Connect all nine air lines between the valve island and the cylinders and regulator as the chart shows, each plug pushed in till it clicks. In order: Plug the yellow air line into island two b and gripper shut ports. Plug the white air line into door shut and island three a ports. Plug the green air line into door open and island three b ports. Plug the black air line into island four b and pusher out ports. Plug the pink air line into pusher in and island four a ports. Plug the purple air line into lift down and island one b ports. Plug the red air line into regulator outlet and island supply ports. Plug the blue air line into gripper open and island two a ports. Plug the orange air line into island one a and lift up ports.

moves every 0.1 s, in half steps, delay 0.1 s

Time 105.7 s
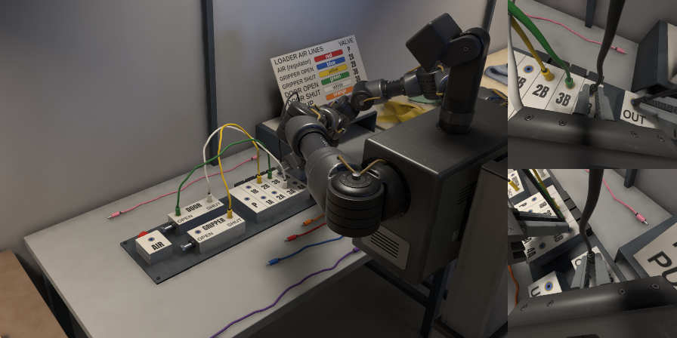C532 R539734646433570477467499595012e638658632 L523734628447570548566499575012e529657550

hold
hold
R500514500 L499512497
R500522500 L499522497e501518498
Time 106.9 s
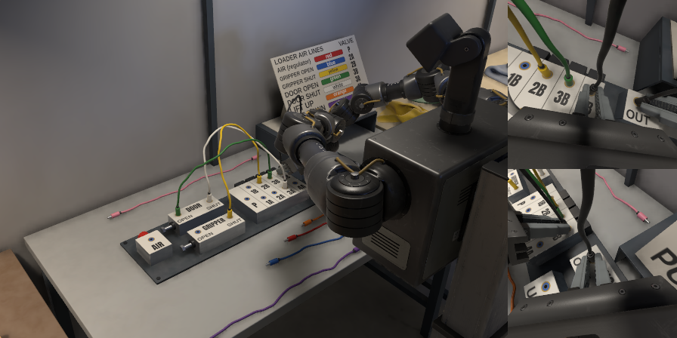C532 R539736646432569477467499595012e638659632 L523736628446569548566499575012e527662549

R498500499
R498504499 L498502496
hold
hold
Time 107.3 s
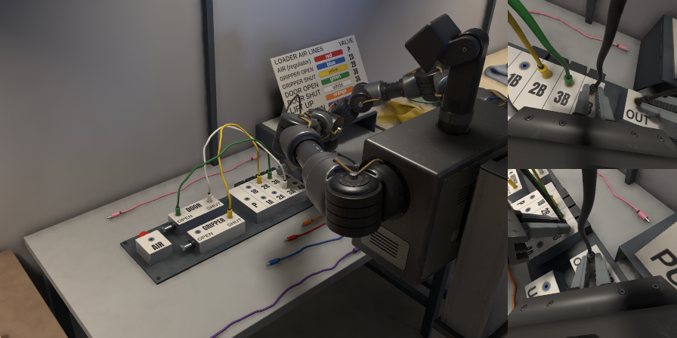C532 R539736646433570477468500595012e637659632 L523736628447570548566499575012e526662549

R500500500 L498500499500500500500
hold
hold
hold
R498500499500500500514 L498500499500500500515
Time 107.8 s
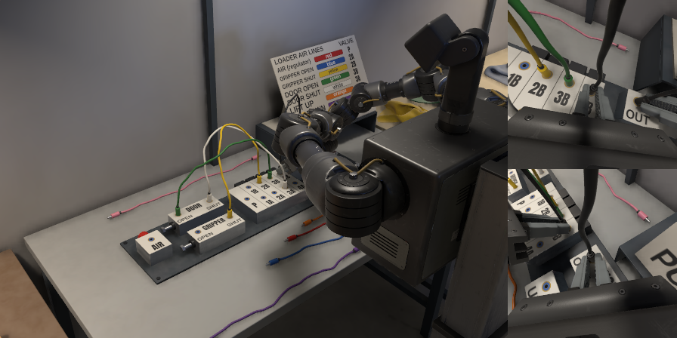C532 R539736646433570477468500595012e637659632 L523736628447570548566499575012e526661549

L498500499500500500514
hold
hold
hold
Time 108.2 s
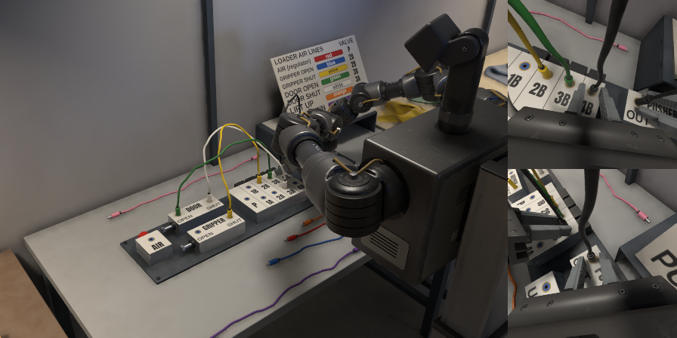C532 R539736645433570477468500595026e637659632 L522736627447570548566499575026e526661549

R506496502 L505496496
R514490504 L510488488497500501500
R524476504501500498500 L519472479494500501500
R535462501503498495500 L527456470493504500500
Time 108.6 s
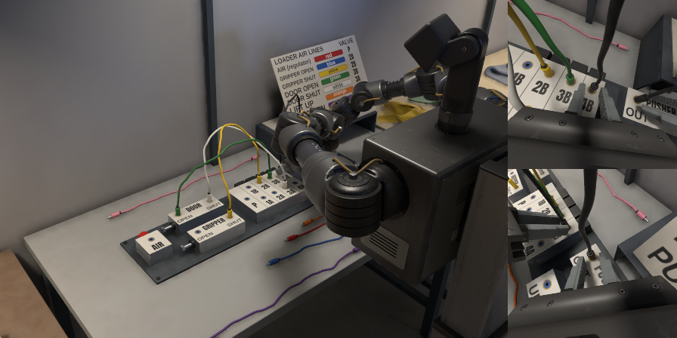C532 R542733646433571477468500595026e640657633 L525733625447571546566501575026e526660549

R542446494505498492500 L531440460488508500500
R541440484509496487500 L529430452483514501500e486428503
R536436474511494483500 L519426448476518504500e491400499
R533436467514492478500 L507424442471522505500e493378493
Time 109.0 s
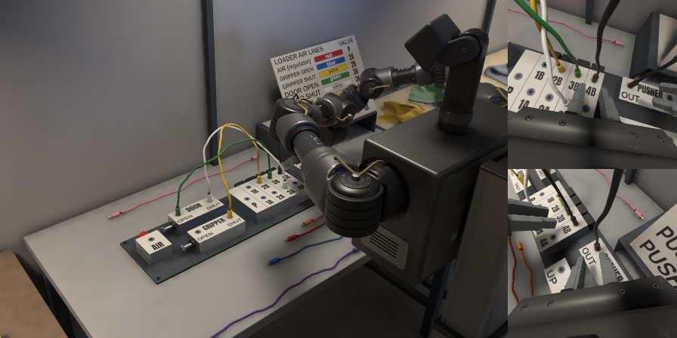C532 R550723644439577480465497594026e647645633 L530721617450575544573508568026e523647549

R531438463515492477500 L495426437469524504500e485374483
R531444460515492477500 L488432435467524503500e482378472
R527434463515490477500 L478428435467524503500e485374464
R529438459516490475500 L474430433466526504500e492376457
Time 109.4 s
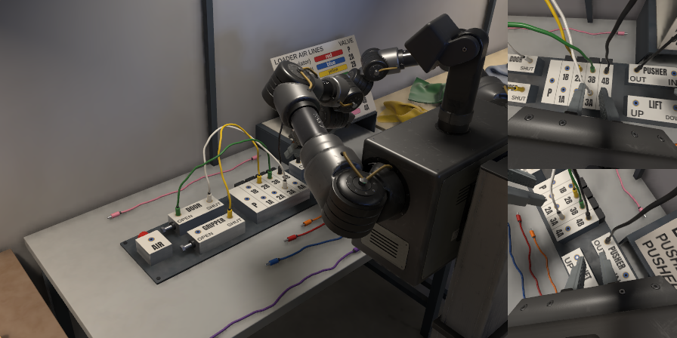C532 R556710636453587486459493591026e648631632 L528707605455582535583523551026e520622544

R530438462516492475500 L471432431466526504500e494384451
R530436462515492477500 L468434429467524503500e483404449
R530436462515492477500 L465436432467524503500e474420448
R530434462515492477500 L461436432466526501500e482420443
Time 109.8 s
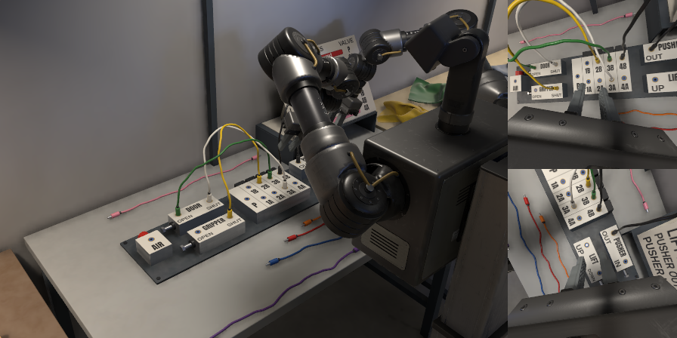C532 R562697629468595494453489588026e645617628 L522693591458587525589535530026e517602534

R528434461516492475500 L458438432466526501500e486424441
R530434462515492474500 L458438429467524503500
R530432462514492475500 L456438428469524504500
R528434464515492477500 L454440432467524503500
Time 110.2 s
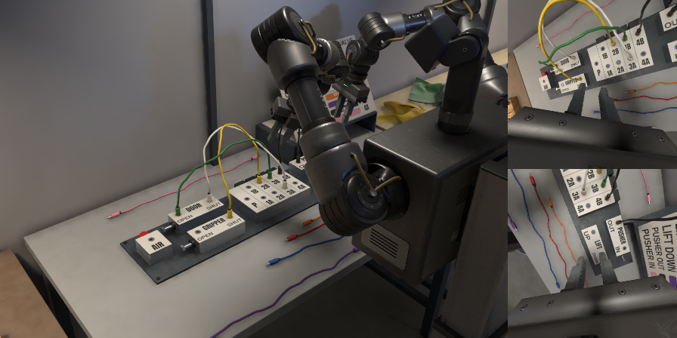C532 R569684622484599504447488584026e641603621 L514681577459591512591540506026e514588523

R527438465514492478500e473426449 L455444437469524504500
R522444469513494480500e475424443 L461450443473522501500
R518454476510496485500e479438451 L467460455480516501500
R514468483506496487500 L477472469484510502500
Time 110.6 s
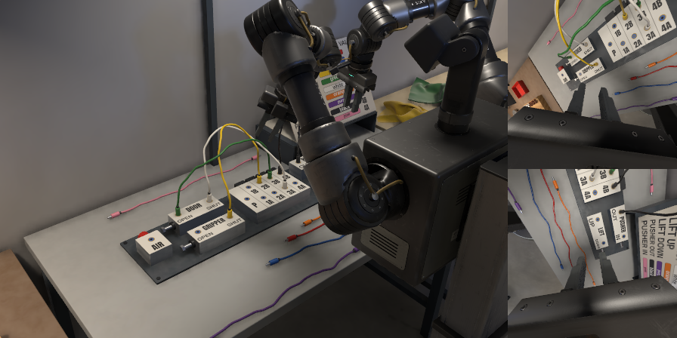C532 R574672615497599514441487580026e636589611 L505670565459591501590540483026e511581513

R508484491 L488486485
hold
R501500503500500500500
L500500500
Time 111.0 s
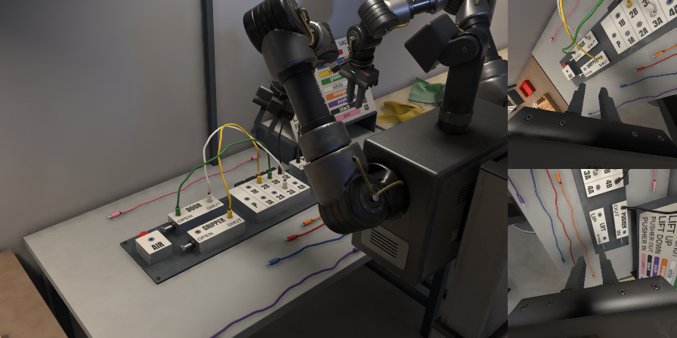C532 R575671615499599514440488579026e636586609 L504669564459591499589540481026e511580512

R499500497 L499500497500502500500
hold
L500500500500500500500
B501500500
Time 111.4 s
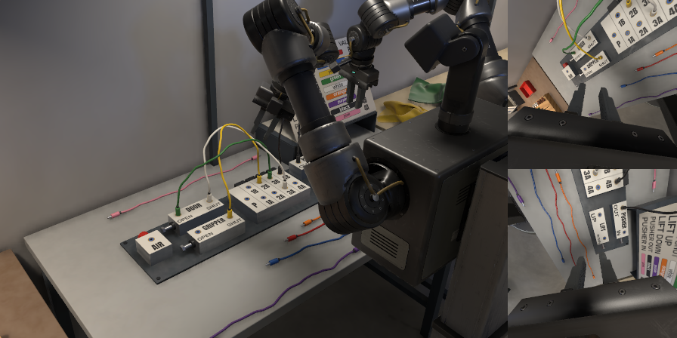C532 R574671615499599514440488579026e635586609 L504669563459591499589540481026e511580512

B507500502
B518500505
B531500508
B543501512
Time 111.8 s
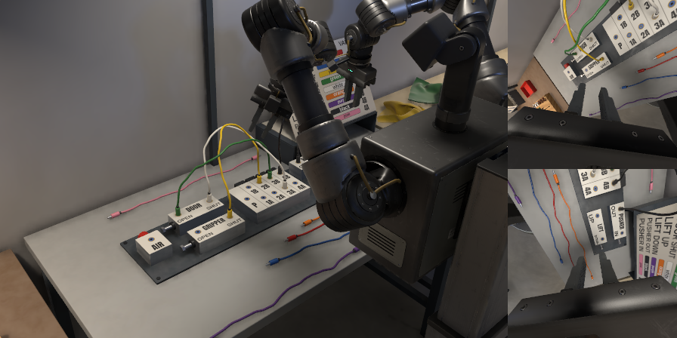C532 R570670619498599515439487579026e630586615 L500668567458591499589541482026e507580517

B552501515
B559501515
B565501515
B567501517
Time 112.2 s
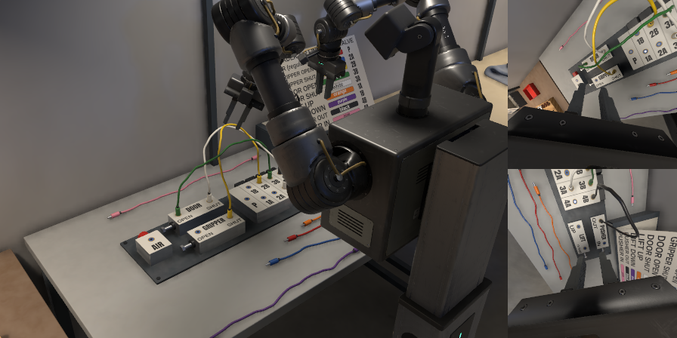C532 R544671639498599514436488575026e609586634 L477669583459591497590541486026e490580531

B566501517
B564501516
B558501515
B551501513
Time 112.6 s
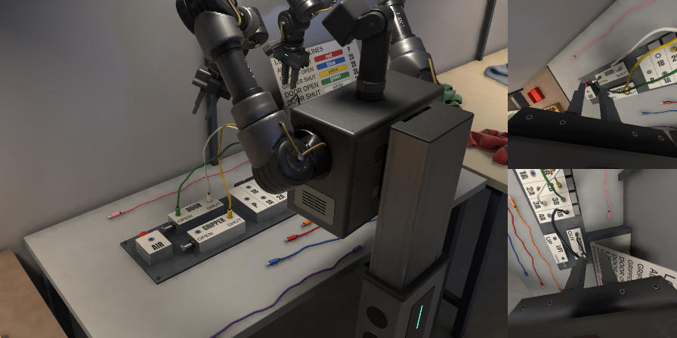C532 R523671654498599514432488573026e584586654 L458669596459591495591540490026e471580545

B541501510
R505496496 B529500506
B516500503
hold
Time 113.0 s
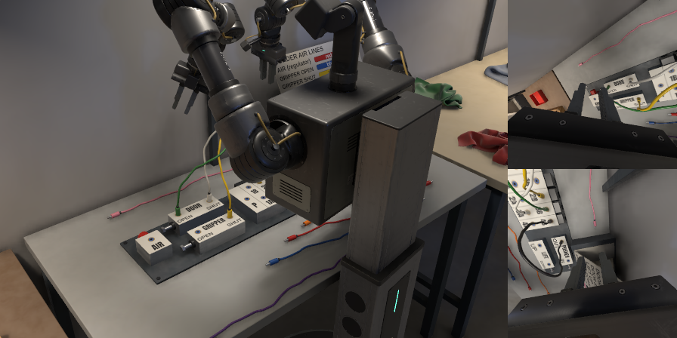C532 R510671663498599514431489571026e572586664 L447670603459591494591540492026e461580552

hold
hold
hold
hold
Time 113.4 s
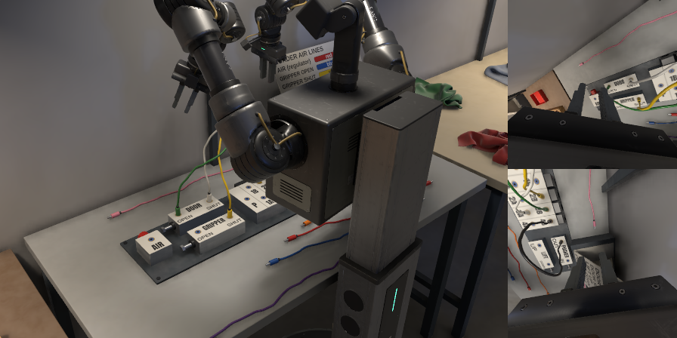C532 R511671662497599514431488571026e572586664 L448669602459591494591541492026e461580552

hold
hold
hold
hold
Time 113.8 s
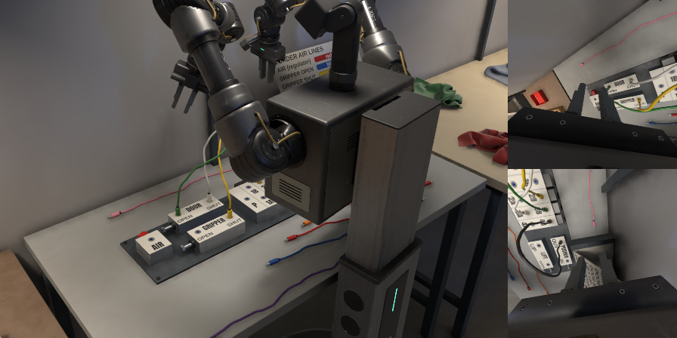C532 R511671662497599514431488571026e572586664 L447669602459591494591540492026e461580552

hold
R494496501501500498500 L489506498497502501500
R487494501503498495500 L480512494493506500500
R478500500508496491500 L465526487487510498500
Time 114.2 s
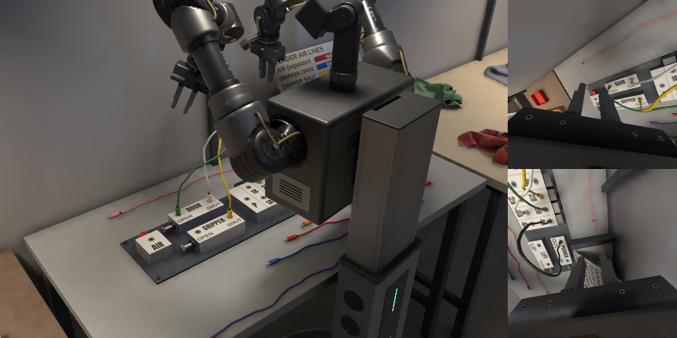C532 R510670662498599515430488571026e570586663 L446670602459591493591540490026e460580553

R469512499510496488500 L453540481484514499500
R464532500514494485500e420496458 L439558477478518500500
R463552505516494482500e411504454 L432568477474522500500
R470574509518492480500e405524462 L430578476471524500500
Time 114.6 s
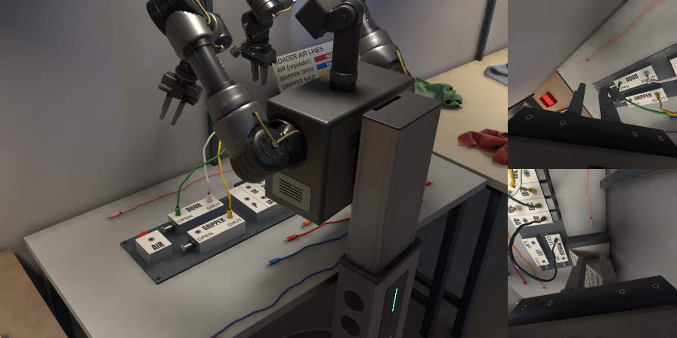C532 R503678663509596525426490567026e556585655 L433683597458589483588536470026e455587556

R479588510518494480500e408544476 L432580477471524500500
R487592513516494482500 L433582478471524500500
R494594513518492483500 L434582476471524500500
R498594513518492483500 L434582476471524500500
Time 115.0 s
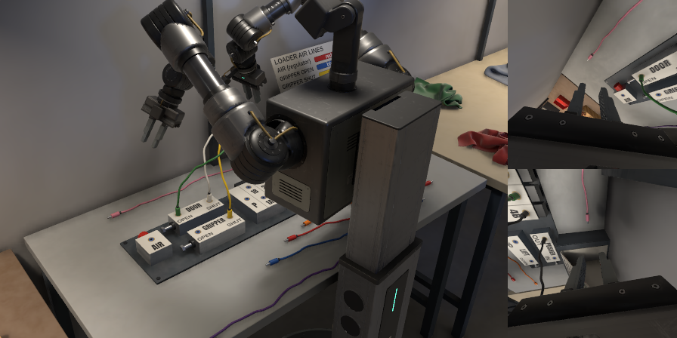C532 R500694665519592536422492562026e537596651 L421697593455585474583529452026e450599563

R500596514518492480500 L433582478473522501500e470582531
R502594516518494480500 L435584479474524500500e471588529
R505594515518492480500 L437586480472524499500e474592526
R507594514518492483500 L438586481471524500500e475602524
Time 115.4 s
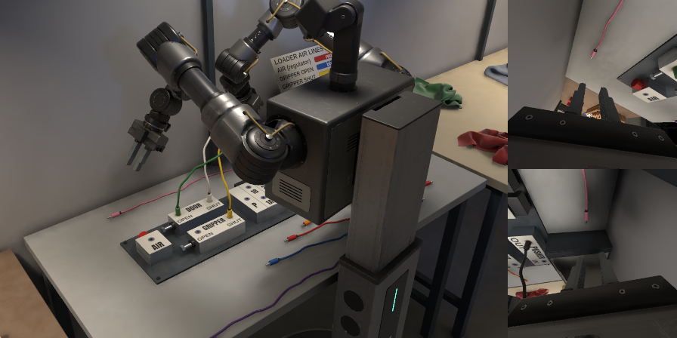C532 R501714668529583548418495558026e522613646 L407715588451580465573517434026e444616569

R509592515516492482500e446600477 L442584483471524500500e474610519
R509582515515494484500 L450578484476522501500e480604513
R508568513514494485500 L460568488480518501500e487588508
R506546509511496490500 L474548493484512502500e496566507
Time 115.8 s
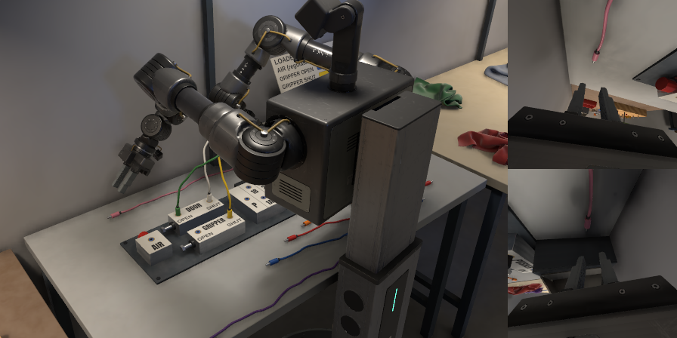C532 R502730671536574558416499553026e513631641 L397731585445573459563503422026e440637572

R505532503507498493500 L484530495490508501500e498544503
R503514502 L496514499
L500504500499502502500
hold
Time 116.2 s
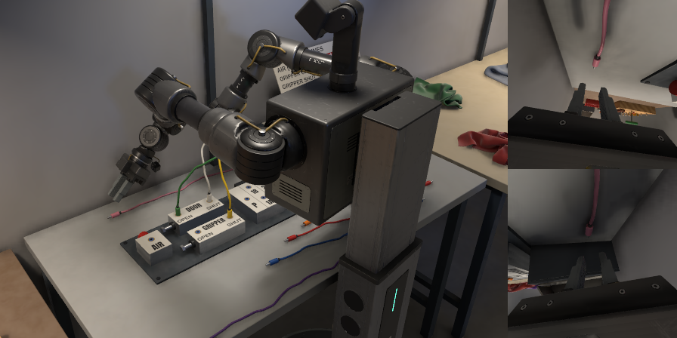C532 R503735672538571560415500553026e511637639 L395735585443571458560500420026e440643573

hold
hold
R498508499500498500505 L498506499500500500495
R497516501 L497516501501498498500
R497530501500500500500e500532507 L497528501501496498500
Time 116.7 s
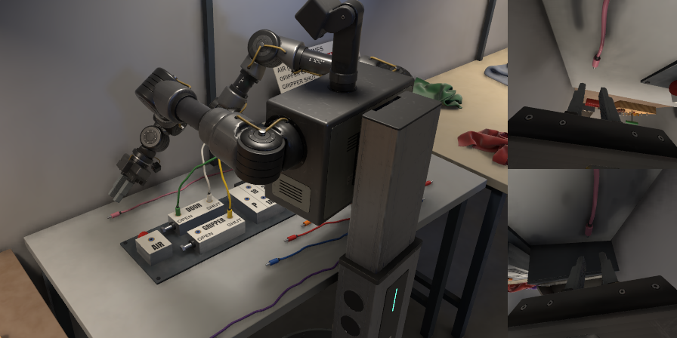C532 R503736672537571560415500552026e511638639 L395736584443570458560500420026e440644573

R496540502e501544510 L497538501500494500505
R496548502500500500497e498550506 L498548499500494500500
R496550502e499552502 L498550499500496500500e502532501
R497542501e500546500 L498542499e503548502
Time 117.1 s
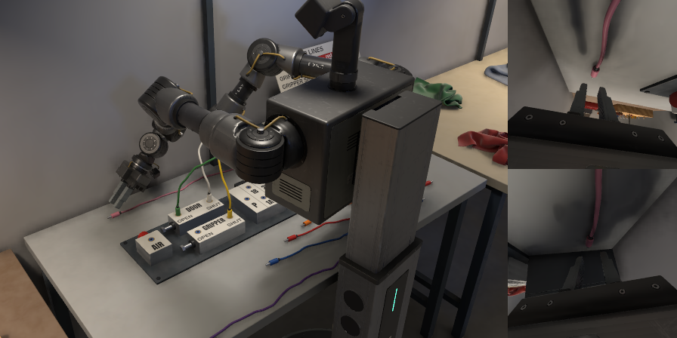C532 R502745672537571560415500552028e510648640 L394745584445571456563500422021e442653574

R500534500e502536501 L498534499e504540501
R500522500 L500524500e504528501
R501514498 L500512500e500516500
R500506500 L502506501e500510500
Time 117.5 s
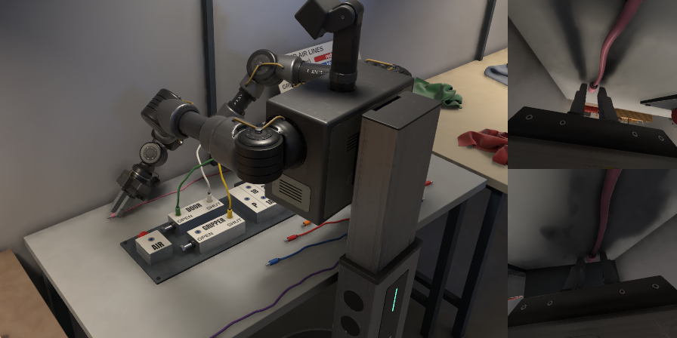C532 R502750672537571560415500552028e510653640 L394750584445571455563500422021e442659574

Le500502500
hold
R501504498499500502472 L500502500500498500479
hold
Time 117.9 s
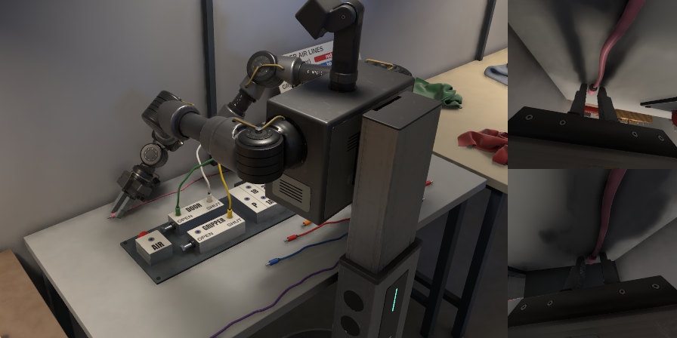C532 R502750672537570561415500552028e510653640 L394750584445571455563500422021e442659574

hold
hold
hold
hold
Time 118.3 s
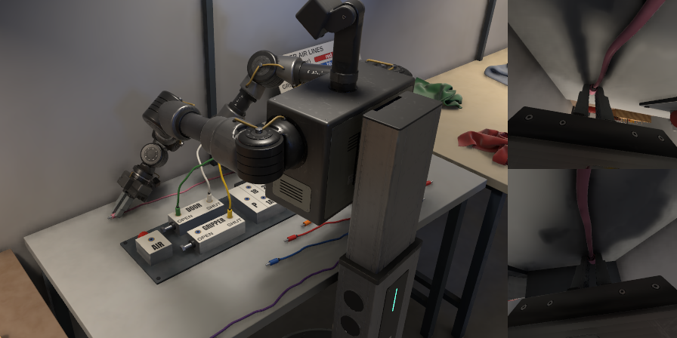C532 R502750672537571560415500552012e511653640 L394750584445571455564500423012e443659574

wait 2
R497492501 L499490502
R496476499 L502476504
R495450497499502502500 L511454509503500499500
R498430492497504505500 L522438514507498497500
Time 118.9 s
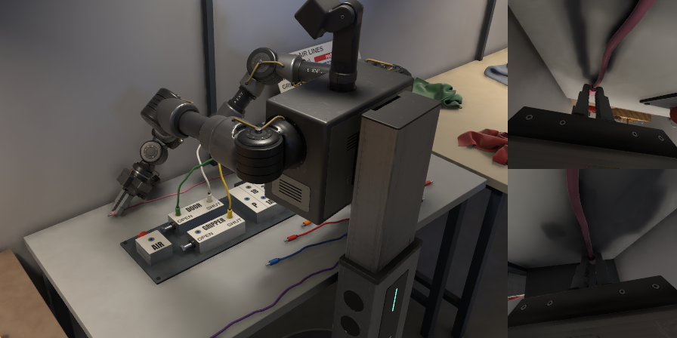C532 R501744672536572560415499553012e511649641 L395744586446571456564501423012e442655574

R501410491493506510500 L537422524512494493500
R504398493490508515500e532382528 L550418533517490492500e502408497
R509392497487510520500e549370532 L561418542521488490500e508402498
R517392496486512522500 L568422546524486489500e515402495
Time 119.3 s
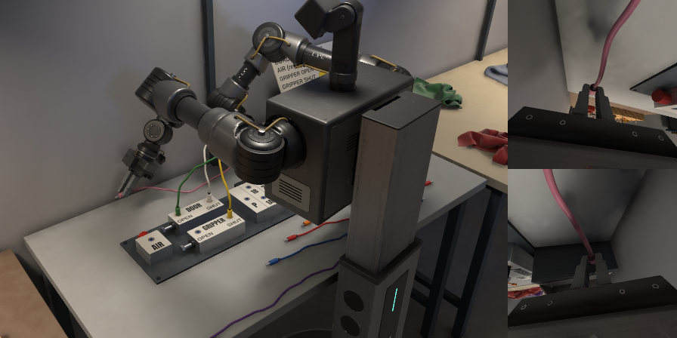C532 R502724670531579553418493557012e517627646 L406728593453580462569507428014e441637573

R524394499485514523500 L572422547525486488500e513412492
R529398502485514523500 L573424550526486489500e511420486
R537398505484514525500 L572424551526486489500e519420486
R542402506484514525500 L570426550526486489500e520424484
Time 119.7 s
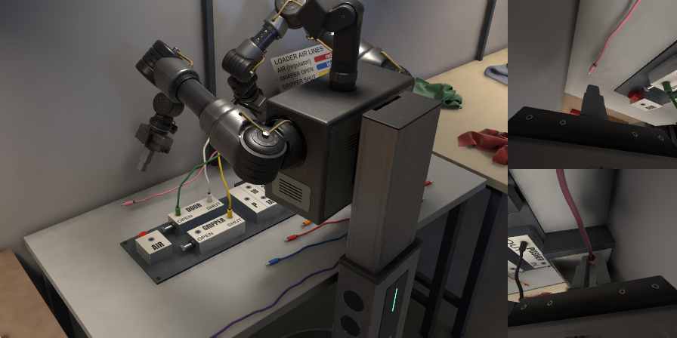C532 R507705671522588543425487565012e536606657 L418715602461588472575513435000e444620571

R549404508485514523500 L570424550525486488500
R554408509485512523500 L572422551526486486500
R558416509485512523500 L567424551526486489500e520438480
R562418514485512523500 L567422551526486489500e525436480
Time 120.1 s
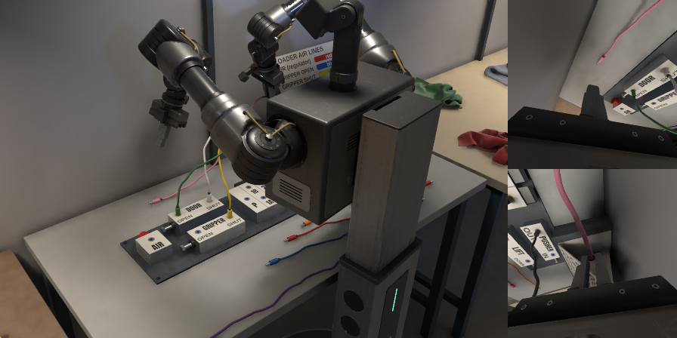C532 R518687672510594532433482572012e563592665 L432699612470594486582518446000e448607567

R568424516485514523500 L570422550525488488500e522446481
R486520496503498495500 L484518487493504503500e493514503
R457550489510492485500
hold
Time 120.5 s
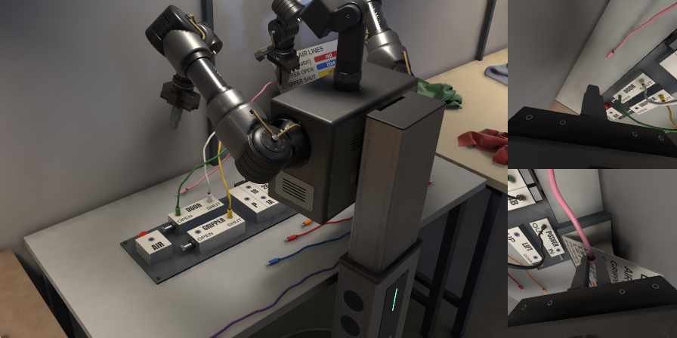C532 R520685673508595531435482574012e566591666 L434697614470595487582518446000e449605567

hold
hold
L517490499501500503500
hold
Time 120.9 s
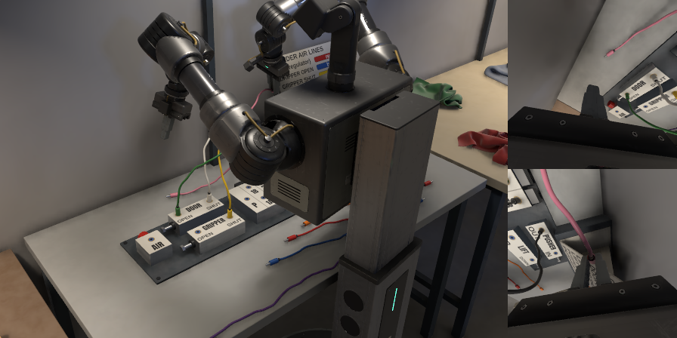C532 R521685673508595531435482573012e566591666 L435697613470594487582519446000e449605567

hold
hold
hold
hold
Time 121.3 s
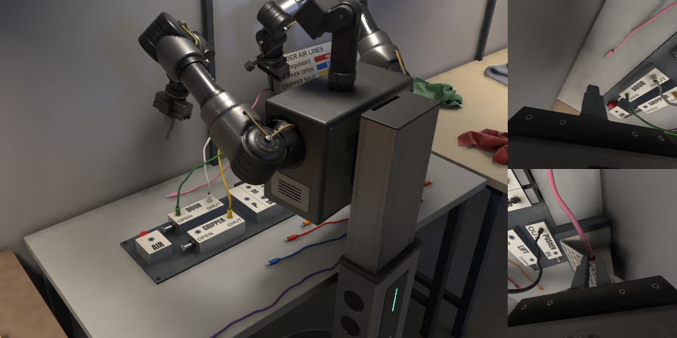C532 R518685673509595531434482573012e566591666 L433698613471595487583518447000e448605567

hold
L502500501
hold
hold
